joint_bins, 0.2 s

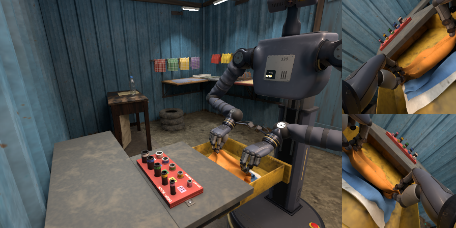R joints 8 41 -67 125 -34 -68 73, 387 -108 756, 37 -1 -93, 92 17 37, 0, tips 16 30 123, 23 44 124, 5 42 123, -10 42 56, -22 41 51. L joints 19 38 -77 121 -30 -71 76, 401 79 754, 36 -1 -93, -92 19 -35, 0, tips 17 -40 123, 25 -53 125, 5 -53 124, -10 -43 56, -22 -42 51. Torso joints 684. Base. Camera 975 490 1207, -47 -83 -29, -86 51 -5

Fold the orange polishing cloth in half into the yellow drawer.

126 129 127 127 128 131 129 0 128 128 128 128 128 128 128 128 128 128 128 128 128 128 128 124 128 127 127 123 129 131 0 128 128 128 128 128 128 128 128 128 128 128 128 128 128 128 128 128 128 128
